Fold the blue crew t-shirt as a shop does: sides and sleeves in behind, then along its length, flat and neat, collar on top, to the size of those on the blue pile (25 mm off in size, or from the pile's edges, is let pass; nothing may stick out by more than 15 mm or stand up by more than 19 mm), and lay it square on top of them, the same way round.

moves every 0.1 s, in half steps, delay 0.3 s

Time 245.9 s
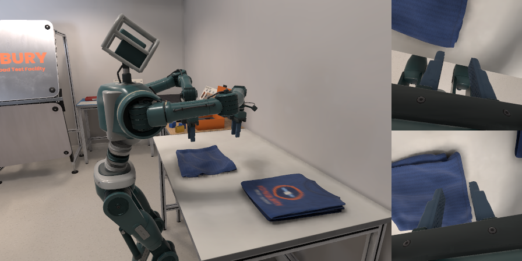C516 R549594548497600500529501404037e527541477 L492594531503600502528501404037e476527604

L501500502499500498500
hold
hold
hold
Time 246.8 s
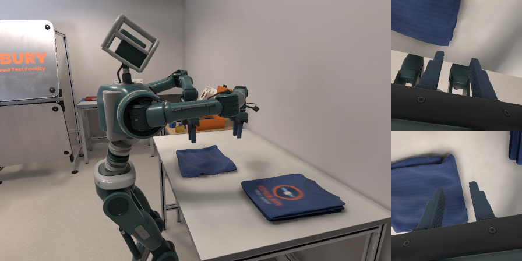C516 R549597544496600503529504404040e527544469 L493597528501600505528504404041e479529596

R494542485518500503500 L502542492517500506500
R495540487518500503500 L500542493517500506500
R494538490518500503500 L501538495515500505500
R493538492516500504500 L501536497515500505500
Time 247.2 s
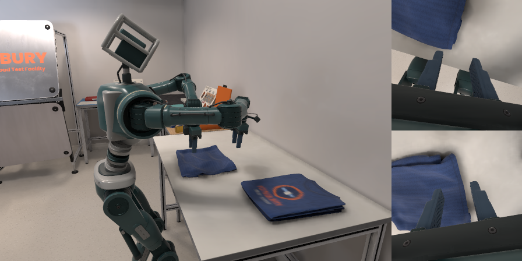C516 R548605541494598517528518406040e527549460 L493605525496598518528518406041e482532587

R495536496515500505500 L501536497514500504500
R496534498514500504500 L499536498514500504500
R496534498514500504500 L500536500514500504500e502530468
R496534500514500504500 L499534503514500504500e503544477
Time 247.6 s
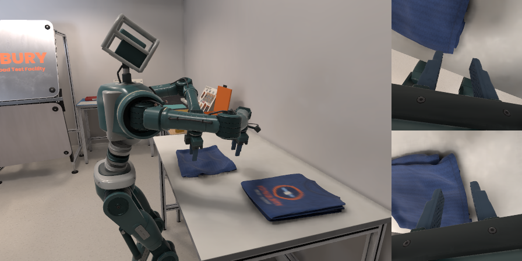C516 R547615538491595531527532409040e525557450 L493615524491595531527532409041e484539575

R497534502512500505500 L499534503513500502500e502550487
R497532502511500503500e497512495 L498532504511500503500e501560490
R495532503511502503500e492520491 L497532506511500503500e500570496
R496530505511502503500 L497532506511500503500e495572499
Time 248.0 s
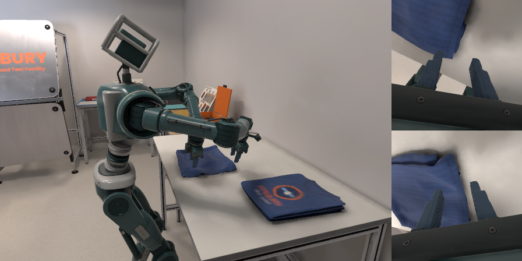C516 R546622538488591540526542413040e523563447 L493623524488591540526542413041e485547570

R496530505511500503500 L498530508511500503500e492564498
R495528507511500503500 L496528509511500503500e490558494
R496528509509500504500 L497528511508500502500e491548496
R495526512508500502500 L495528512508500502500e492534498
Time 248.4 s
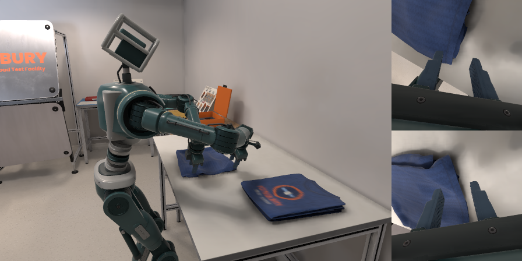C516 R545629539487588546525548416040e522566446 L493629525486587547525549416041e484559569

R495524512507500500500 L496524514508500502500e493524500
R498514508 L498514508
L499506503
hold
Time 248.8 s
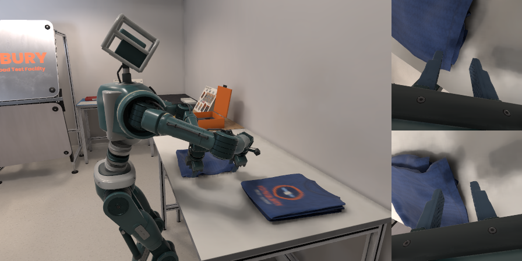C516 R544635541484583553524555420040e521572446 L492635527484583553524556420041e482570568

R499500498501500502500
hold
R500502500500500500500
R501502502 L498500501
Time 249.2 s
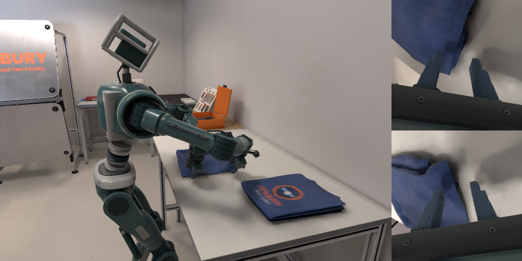C516 R544637542484583554524556421040e521572446 L492637528484582554524557421041e482571568

R508504507 L496504505492500498500
R516504512 L493508508485500495500
R515506514 L494510513484500496500
R514506515 L493510511484500496500
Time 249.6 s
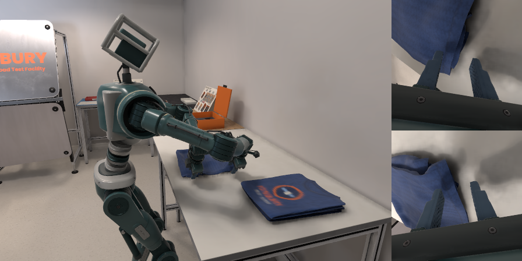C516 R544637542484583554523556421040e521572446 L492637528484583554524556421041e482571568

R512506512 L493508508486500496500
R507504512 L494506506486500496500
R503502510 L496506505489500497500
R499500510 L499506505489500497500
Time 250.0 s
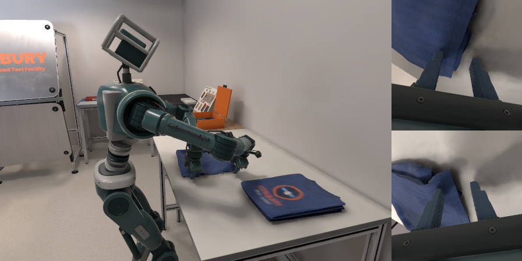C516 R547638544484583554523556421040e522573450 L490639530487589544526546415041e482571577

R499500510 L498506504490500499500
R499502510 L498506504492500498500
R498502508 L498504504492500498500
R498502508 L499504503492500498500
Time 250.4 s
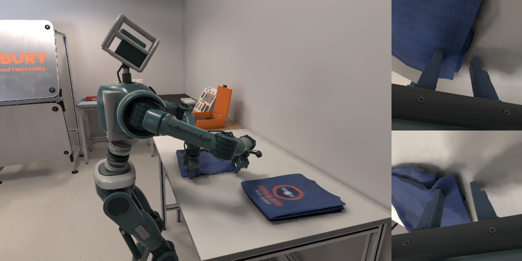C516 R548638547484583554523556421040e522574453 L490640532490593535527536411041e481572585

R496500509 L499504503495500499500
R496500509
R499500505 L498502501497500499500
hold
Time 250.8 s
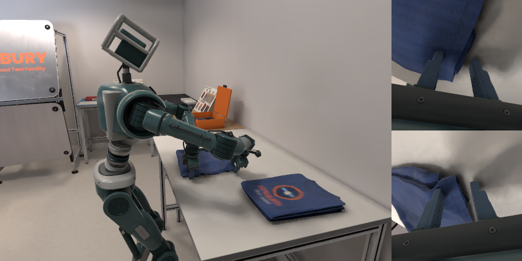C516 R548639549484583554523556421040e522574455 L489641532491595530527531409041e481572588

hold
hold
hold
hold
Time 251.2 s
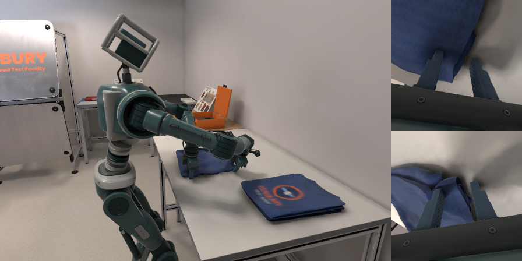C516 R547639550484583554523556421040e522574455 L489641533492596528528529408041e481572589

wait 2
R500500500500500500497 L500502500501502502497
L498502501
L499502503500500500497
R500500500500500500497
L501500502502500499497
R500500500500500500497
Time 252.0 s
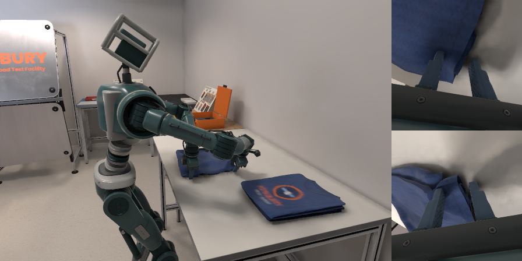C516 R547639550484583554523556421037e522574455 L489641533491596528527529408035e481572589

L502500499500500500497
R500500500500500500497 L500500500
L500500500500500500497
R500500500500500500497
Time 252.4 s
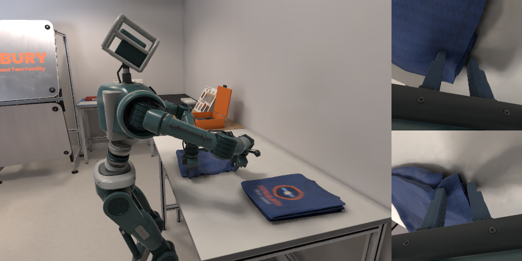C516 R547639550484583554523556421031e522574455 L489641533492595529527530408030e481572589

L500500500500500500497
R500500500500500500497
L500500500500500500497
R500500500500500500497
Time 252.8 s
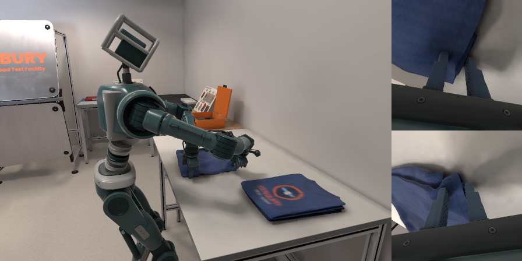C516 R547639550484583554523556421025e522574455 L489641533492595529527530408024e481572589

L500500500500500500497
R500500500500500500497
L500500500500500500497
R500500500500500500497
